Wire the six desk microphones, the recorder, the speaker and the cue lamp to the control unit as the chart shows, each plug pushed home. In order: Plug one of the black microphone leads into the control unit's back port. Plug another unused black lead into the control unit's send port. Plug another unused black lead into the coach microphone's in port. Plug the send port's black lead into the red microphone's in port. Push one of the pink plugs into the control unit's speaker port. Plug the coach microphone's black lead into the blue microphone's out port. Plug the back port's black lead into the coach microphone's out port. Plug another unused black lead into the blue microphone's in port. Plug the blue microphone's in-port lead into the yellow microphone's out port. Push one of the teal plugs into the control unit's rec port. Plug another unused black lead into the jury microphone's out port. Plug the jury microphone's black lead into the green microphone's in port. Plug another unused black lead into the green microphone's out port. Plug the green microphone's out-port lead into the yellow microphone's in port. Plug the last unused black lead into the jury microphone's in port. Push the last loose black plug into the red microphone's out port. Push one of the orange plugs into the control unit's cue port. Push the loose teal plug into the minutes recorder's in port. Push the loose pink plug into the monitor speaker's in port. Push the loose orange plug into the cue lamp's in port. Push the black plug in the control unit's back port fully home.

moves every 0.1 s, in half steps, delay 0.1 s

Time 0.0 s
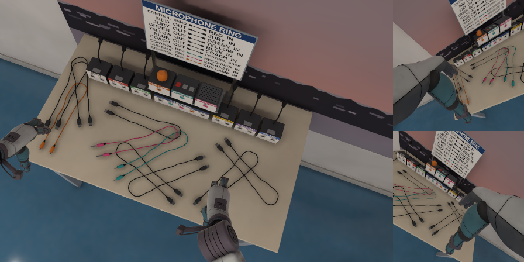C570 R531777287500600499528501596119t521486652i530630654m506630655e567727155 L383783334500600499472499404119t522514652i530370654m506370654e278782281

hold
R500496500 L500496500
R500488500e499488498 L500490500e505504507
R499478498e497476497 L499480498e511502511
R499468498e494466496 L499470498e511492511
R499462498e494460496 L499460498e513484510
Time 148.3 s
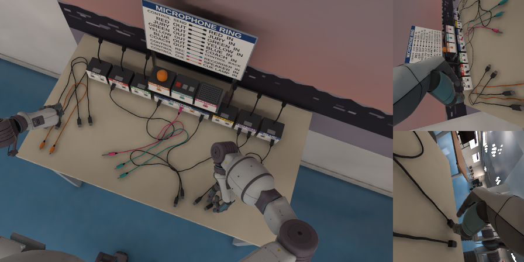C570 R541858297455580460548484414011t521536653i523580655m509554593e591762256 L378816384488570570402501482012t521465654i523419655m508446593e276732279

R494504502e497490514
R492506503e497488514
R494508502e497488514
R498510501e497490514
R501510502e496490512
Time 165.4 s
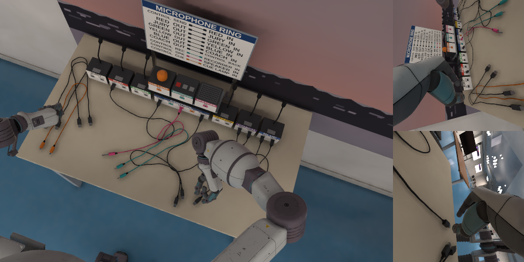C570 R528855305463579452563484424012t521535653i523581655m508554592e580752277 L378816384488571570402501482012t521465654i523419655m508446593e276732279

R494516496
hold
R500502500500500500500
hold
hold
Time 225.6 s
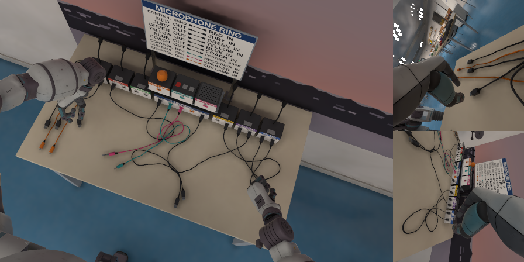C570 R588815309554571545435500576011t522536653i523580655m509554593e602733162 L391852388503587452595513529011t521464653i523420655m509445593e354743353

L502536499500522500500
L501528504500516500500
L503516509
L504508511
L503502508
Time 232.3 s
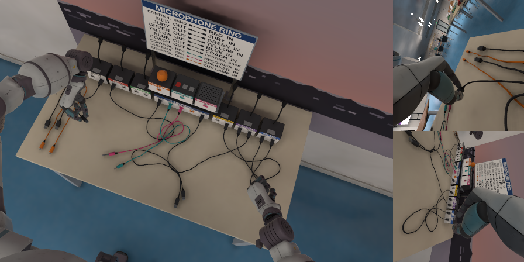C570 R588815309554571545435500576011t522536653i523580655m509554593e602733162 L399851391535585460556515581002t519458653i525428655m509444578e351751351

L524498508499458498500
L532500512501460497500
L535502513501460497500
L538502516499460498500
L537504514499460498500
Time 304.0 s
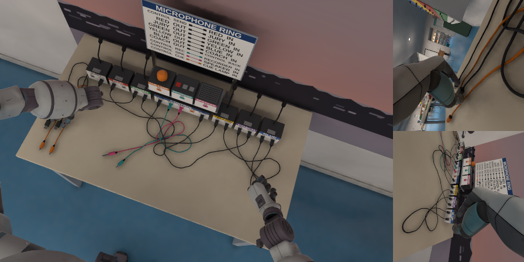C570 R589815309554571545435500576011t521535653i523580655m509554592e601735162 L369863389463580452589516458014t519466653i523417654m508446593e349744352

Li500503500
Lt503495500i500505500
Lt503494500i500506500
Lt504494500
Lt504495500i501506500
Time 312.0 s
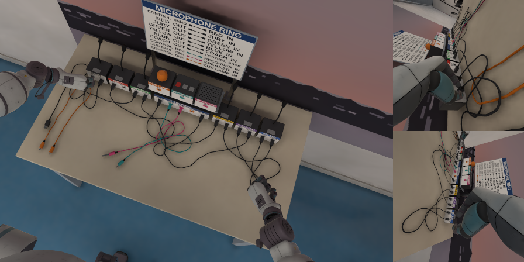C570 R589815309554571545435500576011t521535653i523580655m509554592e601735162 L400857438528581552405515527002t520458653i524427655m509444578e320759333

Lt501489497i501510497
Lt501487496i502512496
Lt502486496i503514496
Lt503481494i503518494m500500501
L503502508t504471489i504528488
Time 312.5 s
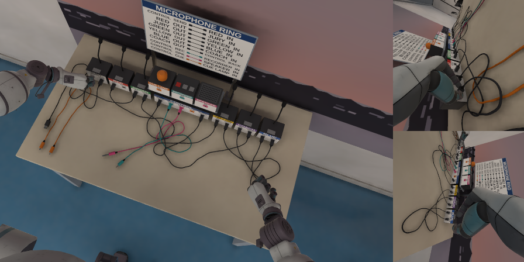C570 R589815309554571545435500576011t521535653i523580655m509554592e601735162 L400857438527581552405515526001t519458653i525428655m509444579e321759333

L503500509t505466486i505532485
L505502513i503532485
L508502516t504466486e517498513
L509502518m500500499
L508502521
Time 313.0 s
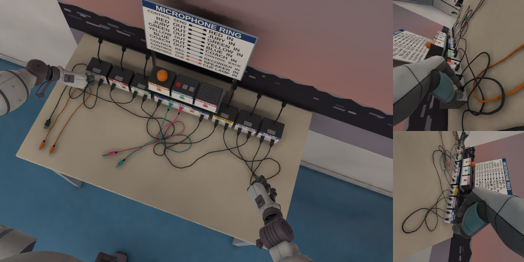C570 R589815309554571546435500576011t521535653i523580655m509554592e601735162 L400857440527581552405515526000t519457653i526429655m509444579e323758335

L506504517
hold
hold
L503502508t506468487i504530486
L501502504t505472490i503526489
L499502498t505474491i503524490
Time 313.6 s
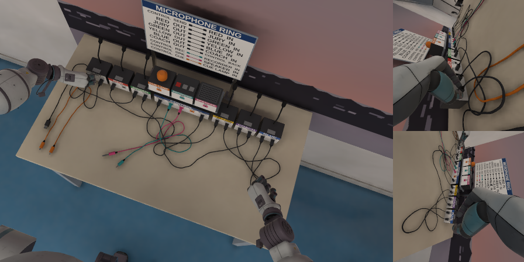C570 R589815309554571546435500576011t521535653i523580655m509554592e601735162 L401857440527581552405515526000t519457653i526428655m509444578e323758335

L498502494t504476492i501522491
L500502494t503478493i499521492
Lt505479493i502520492
Lt505484495i502514495
Lt505487496i502511496
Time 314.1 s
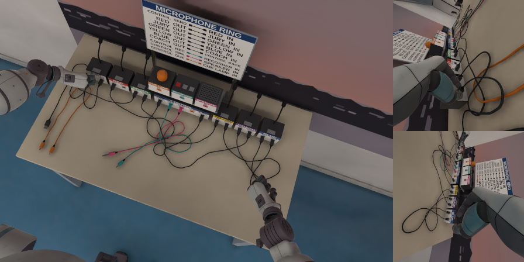C570 R589815309554571545435500576011t521535653i523580655m509554592e601735162 L400857440527581552405515526001t518457653i525428655m509444578e322758334

Lt503490497i501509497
Lt501496499i501504499
Lt500500501i501500500
Lt500501500
Li500500499
Lt501501499i500500499
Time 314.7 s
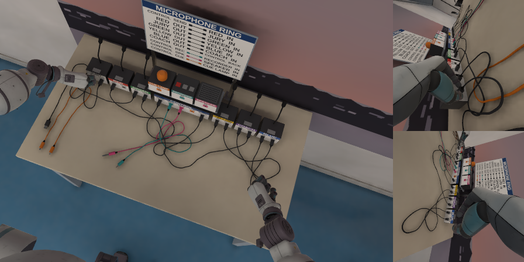C570 R589815309554571545435500576011t521535653i523580655m509554592e601735162 L400857439527581552405515526004t517459654i525426655m509444578e322758334

Lt501503500i499497500
Lt502506500i499493500m500501504
Lt502505500m500502509
Lt502502500i499497500m500501508
Lm500500504
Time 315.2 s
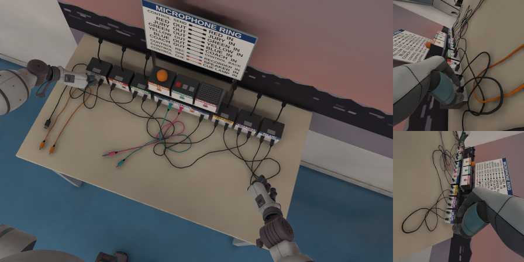C570 R589815309554571545435500576011t521535653i523580655m509554592e601735162 L400857439527581552405515527012t520465653i524419655m509446585e322758334

L501498502t501499500m500500503
L500494500m500500503
L497484492
L494474483t501500500m500500503
L488466473500504500500
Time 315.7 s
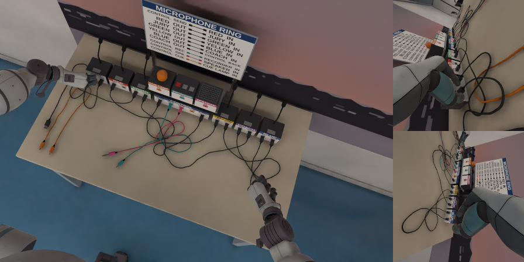C570 R589815309554571545435500576011t521535653i523580655m509554592e601735162 L400855439527581552405515526011t521464653i523419655m509446590e319756333

L481468465500512500500m500500503
L474478463500522500500
L471488468500530500500
L471494474497536499500
L472498476497540499500
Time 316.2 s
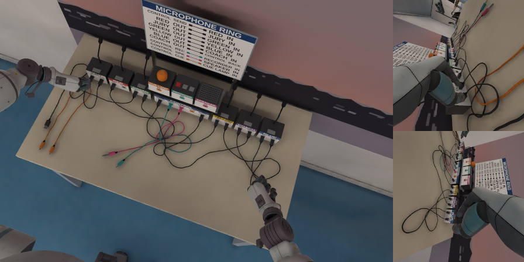C570 R589815309554571546435500576011t521535653i523580655m509554592e601735162 L395848430536580548411515542011t521464653i523419655m509446593e314753330

L472500476498542501500
L472500476498542501500
L473500478498542501500
L473500478498540501500
L475500477499540503500
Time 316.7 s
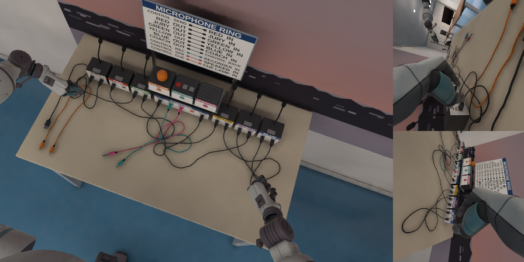C570 R589815309554571545435500576011t521535653i523580655m509554592e601735162 L388848423551580531432516571011t521464653i523419655m509446593e321755334

L475500477499542503500
L475500477498542501500
L475500477498542501500
L476498477498542501500e545500528
L477498477499542503500
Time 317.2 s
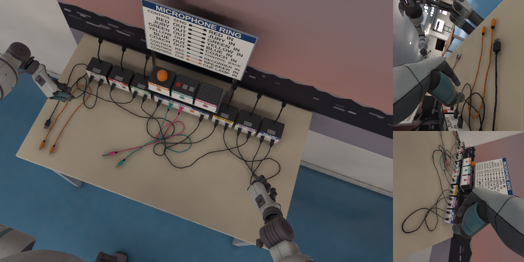C570 R589815309554571545435500576011t521535653i523580655m509554592e601735162 L381847416559580511462515591011t521464653i523419655m509446593e330756340

L477500477499540503500
L477498479498540501500
L477500477498542501500
L477500477499542503500
L477498477499542503500
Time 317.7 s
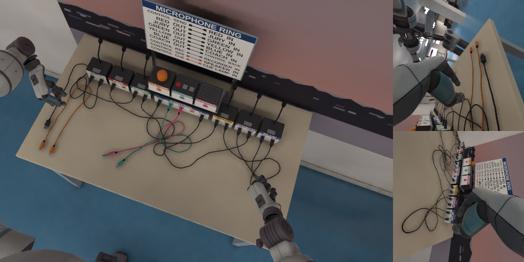C570 R589815309554571545435500576011t521535653i523580655m509554592e601735162 L375847409559580490496516599011t521464653i523419655m509446593e338757344

L478498476499542503500
L478498476499542503500
L478498476499542503500
L481500477498542501500
L484500478500542500500e512478510
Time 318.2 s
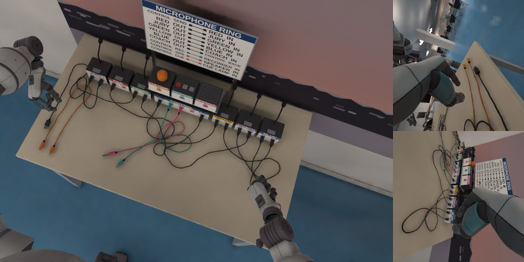C570 R589815309554571545435500576011t521535653i523580655m509554592e601735162 L368846402551580469532516593011t521464653i523419655m509446593e341755346

L487502483500542500500e518470515
L491500488501542502500e521474516
L496506489499542503500e519486512
L495502491499540503500e514484510
L495504491499540503500
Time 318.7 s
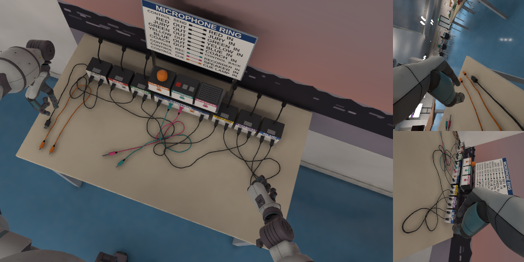C570 R589815309554571545435500576011t521535653i523580655m509554592e601735162 L365847397537580453563516576011t521464653i523419655m509446593e345749349

L495502491501542502500
L497502492500542500500
L497504492500540500500
L500504494501540502500
L498504494501540502500
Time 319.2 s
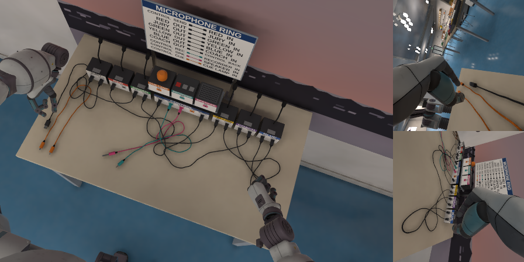C570 R589815309554571545435500576011t521535653i523580655m509554592e601735162 L362848395518580442586516548011t521464653i523419655m509446593e346745350

L498502494501540502500
L498502494500540500500
L498502494500540500500
L497504492501540502500
L497508492501540502500
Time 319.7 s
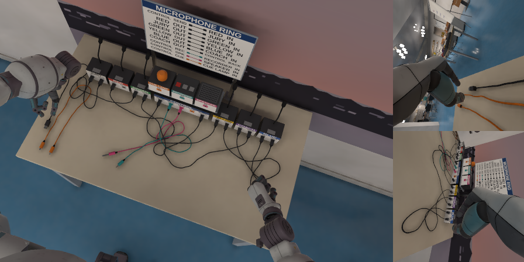C570 R589815309554571545435500576011t521535653i523580655m509554592e601735162 L361849393496580440598516514011t521464653i523419655m509446593e345740350

L497514491500538500500
L494524489500536500500
L493532488500532500500
L493536486501524502500e502502499
L494532489502518499500
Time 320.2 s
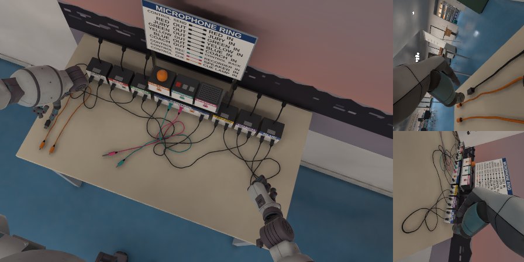C570 R589815309554571545435500576011t521535653i523580655m509554592e601735162 L359854390477579444597516482011t521464653i523419655m509446593e343739350

L497518497502510499500
L497508497
hold
L500500500500500500500
hold
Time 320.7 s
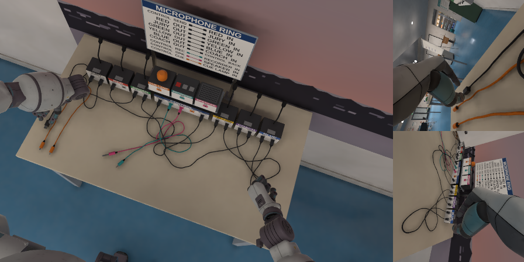C570 R589815309554571546435500576011t521535653i523580655m509554592e601735162 L358858389473580446596516477011t521464653i523419655m509446593e343740350

hold
hold
L501502502500502500500
L501504504500506500500
L501508504500508500500
L501510502502506499500
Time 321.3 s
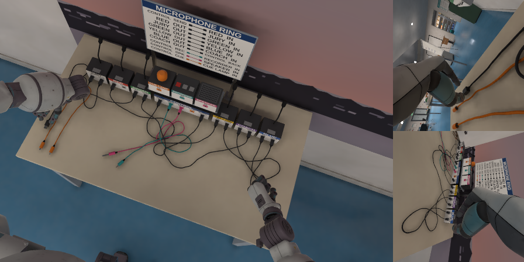C570 R589815309554571545435500576011t521535653i523580655m509554592e601735162 L358858390472580447595516474011t521464653i523419655m509446593e344740350

L501512502
L500510500
L500510500
L500512500
L500510500
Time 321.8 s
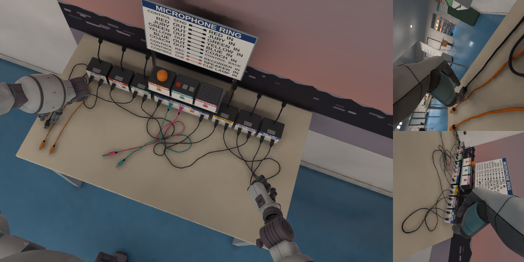C570 R589815309554571545435500576011t521535653i523580655m509554592e601735162 L358861390471580448595516472011t521464653i523419655m509446593e345742350

L502508499
L501506502
L500506500
L500500500
hold
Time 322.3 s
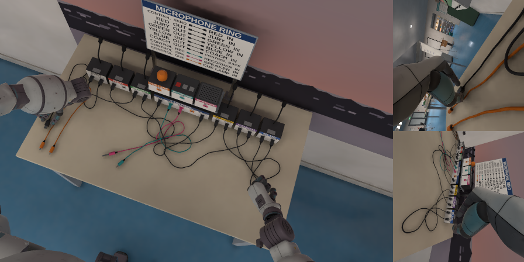C570 R589815309554571545435500576011t521535653i523580655m509554592e601735162 L358863390471580448595516472010t520463653i523419655m509446593e345742350

hold
Lt502502501
hold
L500500500
L500502500
L500508500
L500514500
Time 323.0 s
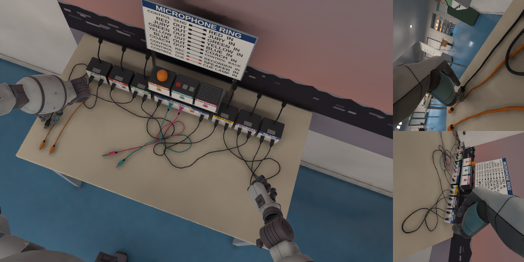C570 R589815309554571546435500576011t521535653i523580655m509554592e601735162 L358862390471580448595516472011t521464653i523419655m509446593e345742350

hold
Lt504503501
Lt505504501
hold
Lt504500501i500502500
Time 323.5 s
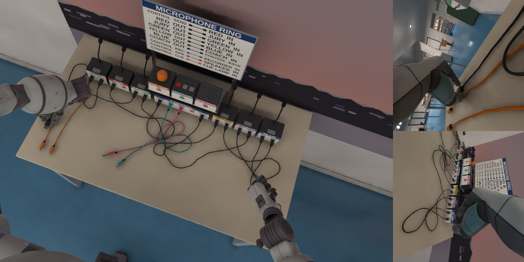C570 R589815309554571545435500576011t521535653i523580655m509554592e601735162 L358863390472580448595516473010t519463653i523419655m509446593e346743350

Lt503497501i501505500
Lt503496500
Lt503495500i501505500
Lt503495500i500505500
Lt503495500i500505500
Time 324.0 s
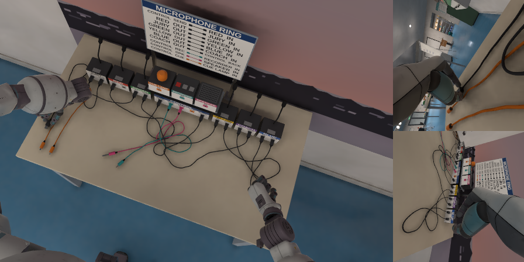C570 R589815309554571545435500576011t521535653i523580655m509554592e601735162 L359863390472580448595515473004t518460653i524426655m509446593e346743350

Lt503495499i500504499
Lt504487497i502511497m500500497
L494508496499502503500t505481494i503517494m500501496
L495508498t505479494i503518494m500501496
Lm500500496
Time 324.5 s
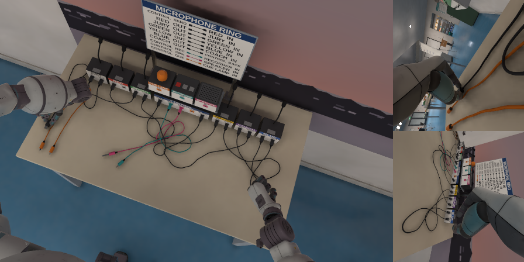C570 R589815309554571545435500576011t521535653i523580655m509554592e601735162 L359863390471580447595516472000t517458653i524428655m509447589e346743351

L495508498501500502500m500500496
Li503518493m500500496
Lm500500496
hold
Lm500500496
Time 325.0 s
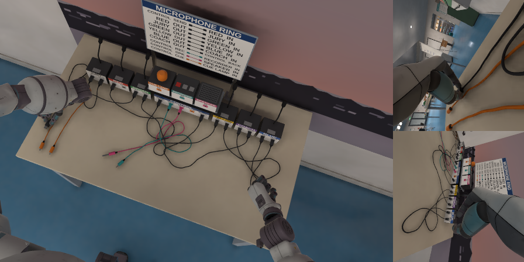C570 R589815309554571546435500576011t521535653i523580655m509554592e601735162 L358863390471580448595516472000t517458653i524428655m509446583e346743351

L497504497
L497498497500498500500
L495490498500494500500i503518494m500498498
L498478501500488500500
L501470502500480500500
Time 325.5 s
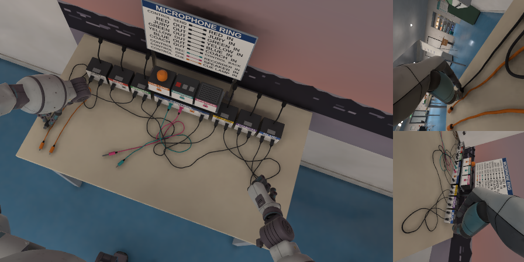C570 R589815309554571546435500576011t521535653i523580655m509554592e601735162 L358861390473580446596516476001t518457653i524428655m509444579e345742350

L503474503500472500500
L503482503498466501500
L507488506498462501500
L507492506500460500500
L506494504500460500500
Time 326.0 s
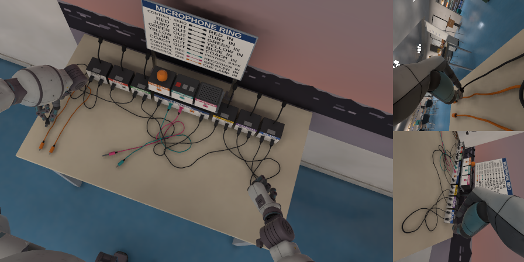C570 R589815309554571545435500576011t521535653i523580655m509554592e601735162 L360856391490580441598517506001t518457653i524428655m509444579e346744350

L505492502500460500500
L506490504499460498500
L506492504499460498500
L506494504497460499500
L506492504498460501500
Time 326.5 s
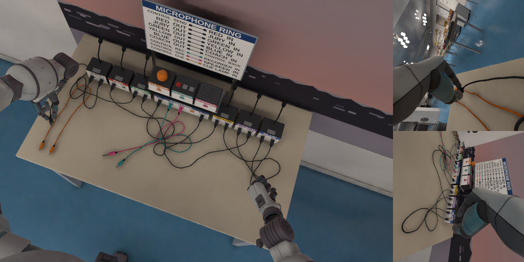C570 R589815309554571546435500576011t521535653i523580655m509554592e601735162 L363854392512580441590516541001t518457653i524428655m509444579e347748350

L505492502500460500500
L505492502500460500500
L504490500499460498500e492506495
L506492500499460498500e487504494
L507492502499458498500
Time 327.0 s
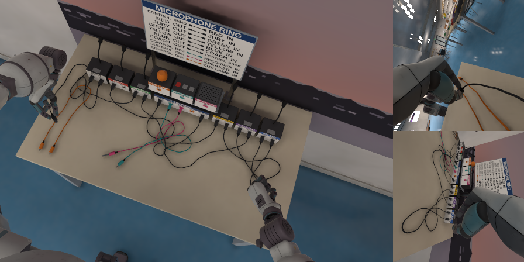C570 R589815309554571546435500576011t521535653i523580655m509554592e601735162 L365851393532580450569516570001t518457653i524428655m509444579e344750349

L509494501499460498500
L512492504499460498500
L522494507500460500500
L535500508500458500500
L543500512499458498500
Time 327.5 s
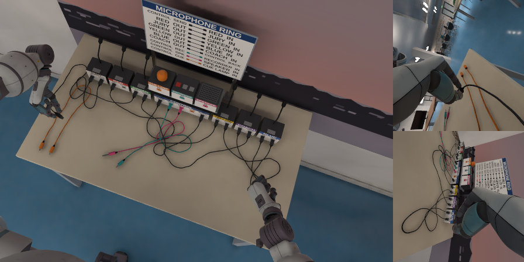C570 R589815309554571546435500576011t521535653i523580655m509554592e601735162 L371850395547581464540517590001t518457653i524428655m509444579e340753346

L548500514501460497500
L550502516501460497500
L552502515501460497500
L552502515499458498500e482498492
L552500515501458497500
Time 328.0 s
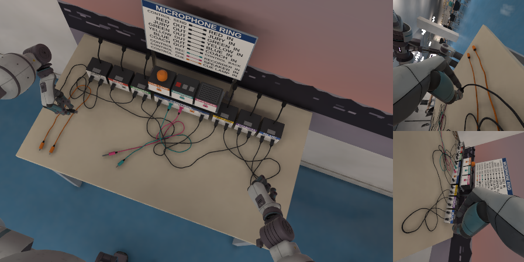C570 R589815309554571546435500576011t521535653i523580655m509554592e601735162 L385851400557580483505517598001t518457653i524428655m509444579e336754344

L552500515501460497500
L552502513501460497500
L554502514501458497500
L552502515501458497500
L554502514501460497500
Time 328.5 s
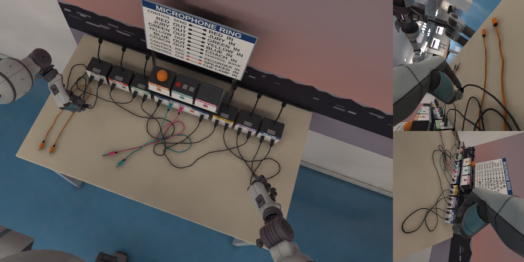C570 R589815309554571546435500576011t521535653i523580655m509554592e601735162 L399851405559580505469517594001t518457653i524428655m509444579e329753341

L554502514502460499500
L556502513502460499500
L556500513503458497500
L556500513503458497500
L556500513501460497500e483494489
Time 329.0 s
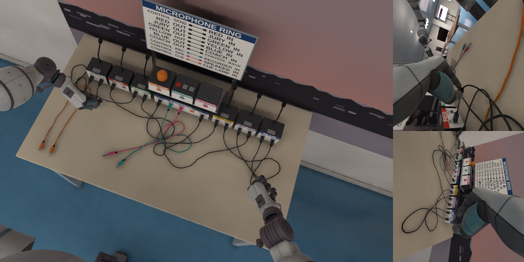C570 R589815309554571546435500576011t521535653i523580655m509554592e601735162 L413852410553580526438516577001t518457653i524428655m509444579e323753337

L557500515502460499500
L559500515504460499500
L559504515504460499500
L553506517503462497500
L549510518501466497500
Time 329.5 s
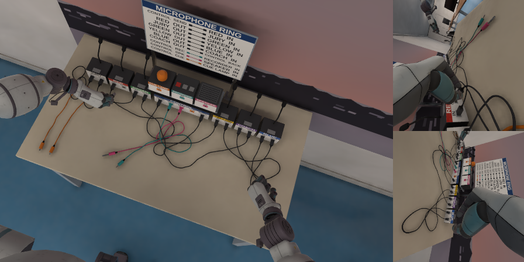C570 R589815309554571545435500576011t521535653i523580655m509554592e601735162 L427852415541580543415516550001t517457653i524428655m509444579e322753336

L541518519502472499500
L537520518502478499500
L525518516502484499500
L517512511502490499500
L507506506
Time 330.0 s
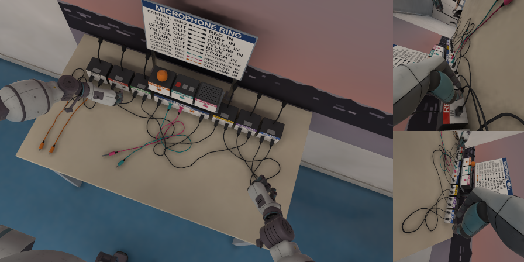C570 R589815309554571545435500576011t521535653i523580655m509554592e601735162 L435857420533580550407517534001t517457653i524428655m509444579e326756338

hold
hold
hold
hold
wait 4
L503500501499492496500
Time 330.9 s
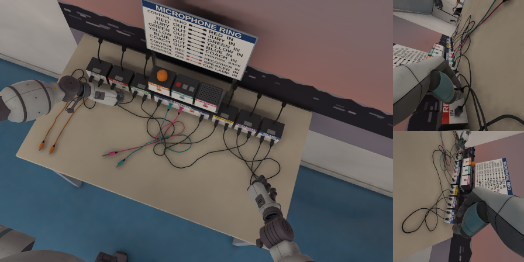C570 R589815309554571545435500576011t521535653i523580655m509554592e601735162 L435857420532580550407516534001t517457653i524428655m509444579e326756338

L503498501495486491500
L501498504493484488500
L503496508493484488500
L506500511
L508500516499496496500
